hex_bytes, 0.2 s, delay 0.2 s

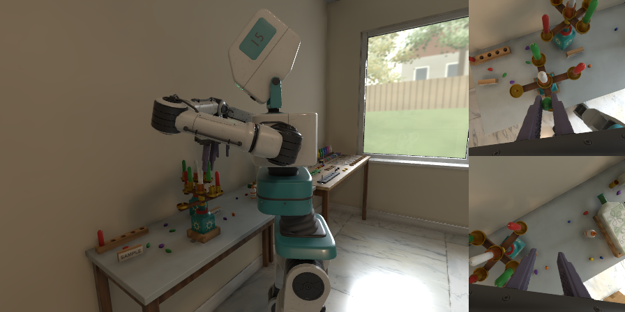R -76 211 1355, -5 99 15, 97 1 23, 44. L -120 207 991, -20 95 23, 76 0 65, 19. Base. Camera 528, -1 16 99, 100 4 0

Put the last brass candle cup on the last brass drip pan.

9A09489497CE82B875A85800800800800800800E43800800800
